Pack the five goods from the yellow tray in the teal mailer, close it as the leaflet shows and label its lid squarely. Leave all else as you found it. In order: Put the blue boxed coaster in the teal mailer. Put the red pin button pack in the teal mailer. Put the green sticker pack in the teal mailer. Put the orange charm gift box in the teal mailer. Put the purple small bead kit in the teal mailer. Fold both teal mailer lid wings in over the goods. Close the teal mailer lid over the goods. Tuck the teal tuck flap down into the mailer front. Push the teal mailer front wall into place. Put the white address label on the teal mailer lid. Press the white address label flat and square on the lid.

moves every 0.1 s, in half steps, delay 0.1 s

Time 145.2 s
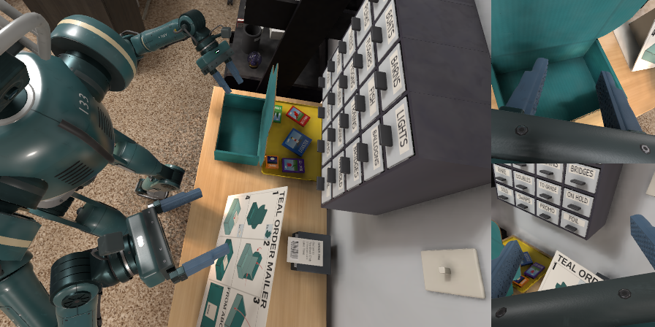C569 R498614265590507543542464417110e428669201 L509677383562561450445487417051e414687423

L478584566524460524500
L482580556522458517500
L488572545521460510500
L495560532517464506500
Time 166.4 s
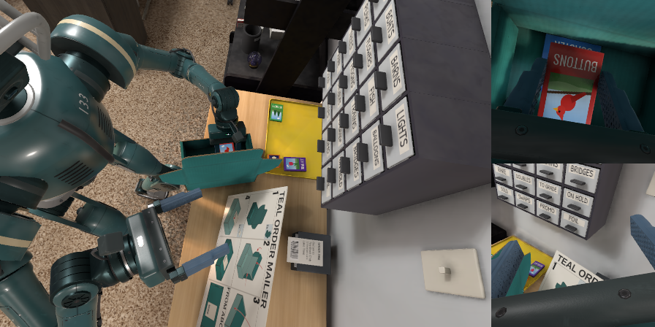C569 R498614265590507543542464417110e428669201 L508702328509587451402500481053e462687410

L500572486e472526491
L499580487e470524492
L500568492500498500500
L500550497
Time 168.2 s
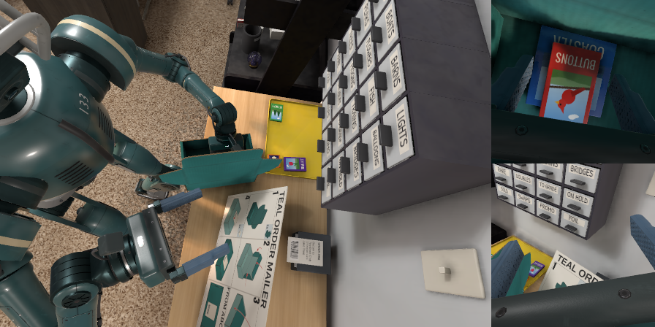C569 R498614265590507543542464417110e428669201 L508715328511586451403499477088e457689411

L527430563497462506500e494480531
L540450576496456507500e487482530
L552472586496452507500e481484529
L559490593500448506500
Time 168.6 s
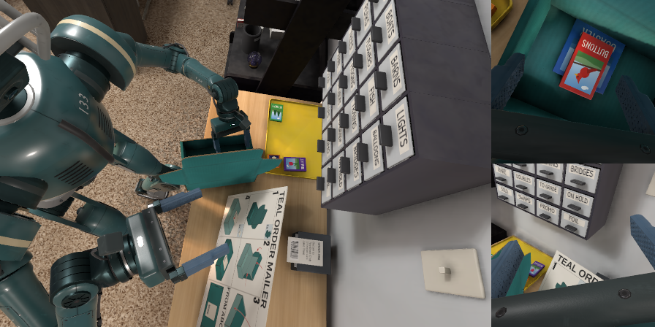C569 R498614265590507543542464417110e428669201 L514701342521585452413494451094e454685417

L565504596503448506500
L568512593503450503500
L571516593506450500500
L571520593507450499500e499500501
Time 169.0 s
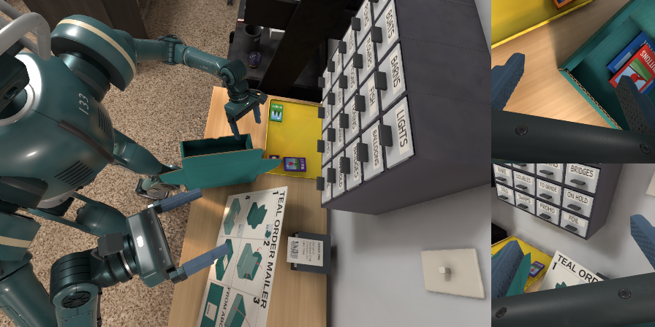C569 R499614265590507543542464417110e428669201 L528702362534587463437492422094e452682421

L571522593507452499500e503504494
L569524589507452496500
L568522584509454494500
L560524576507458496500
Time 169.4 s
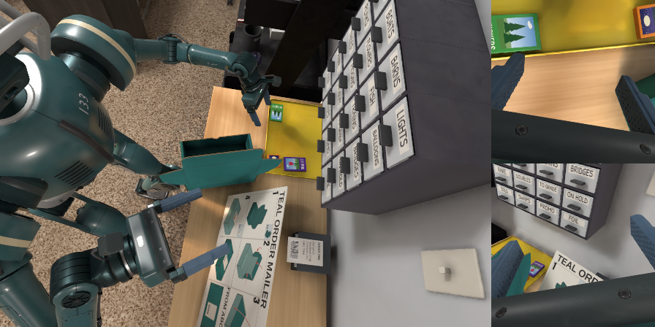C569 R498614265590507543542464417110e428669201 L543707381545587482468496405094e453683420

L547526560507468496500
L535526542504478496500
L518518521503488497500
hold
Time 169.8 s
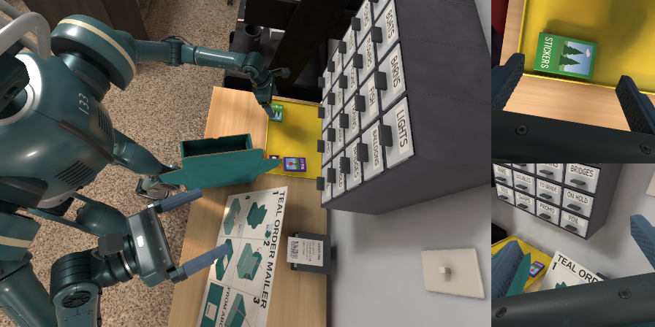C569 R498614265590507543542464417110e428669201 L552712393550587494489500401094e455683418

L500500500
hold
L501502499
L509516497
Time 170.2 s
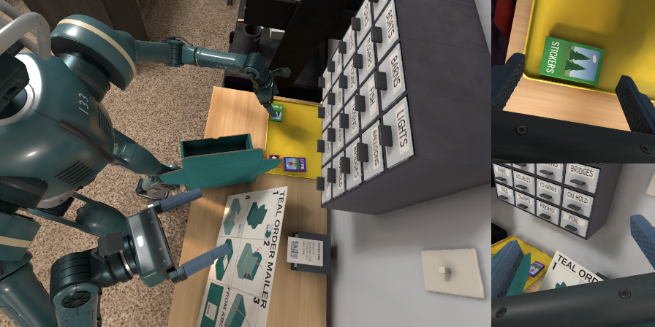C569 R498614265590507543542464417110e428669201 L552712393550587495490500401094e455683418

L516532493
L520546492
L521546493500502500500
L516540496
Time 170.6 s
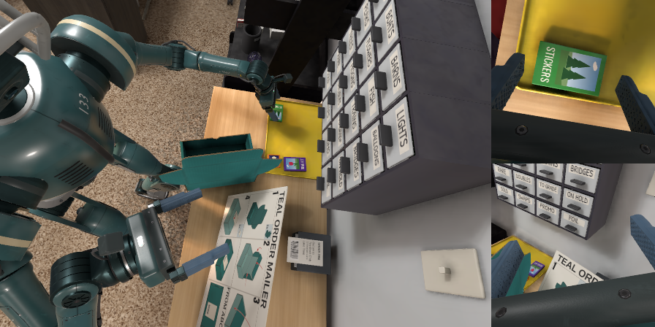C569 R498614265590507543542464417110e428669201 L556720391550587495489500401094e457686415

L507530499
L501518499
hold
hold
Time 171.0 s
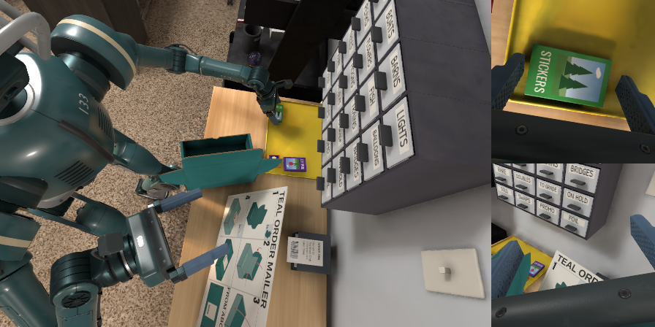C569 R498614265590507543542464417110e428669201 L557725391550587495489500401094e458686414

hold
L501500501499500499460
L501500501499498499460
L500500500500498500460
L499500499500500500460
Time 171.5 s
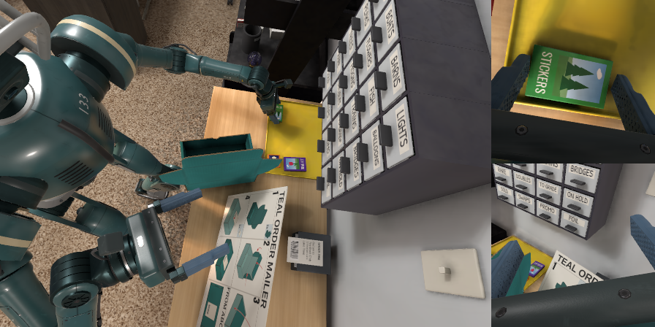C569 R498614265590507543542464417110e428669201 L557725391550586495490500401080e457687413

L500500500500500500490
L501500501500500500490
L500500500500500500490
hold
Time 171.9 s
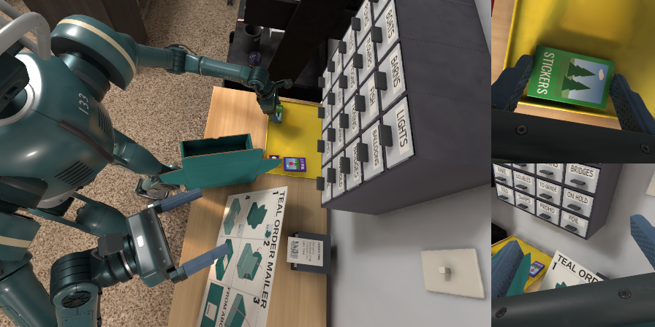C569 R499614265590507543542464417110e428669201 L557725391550586494489500401079e457687414

hold
hold
L496476496e501500499
L490452487500502500500
L476438470499512501500
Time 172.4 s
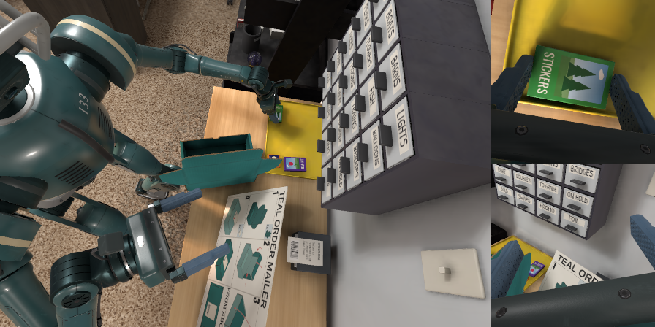C569 R499614265590507543542464417110e428669201 L557721391550586494489500401079e457686414

L467440457497522500500
L458448443496532499500
L450456434496540499500
L443462427496548499500e486496514
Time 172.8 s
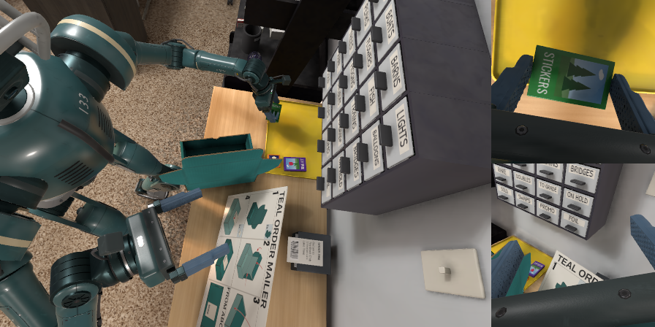C569 R498614265590507543542464417110e428669201 L549710381549586484472498404079e455684418

L436466420496552499500
L433470414496554499500
L429474413497556497500
L429480415499556499500
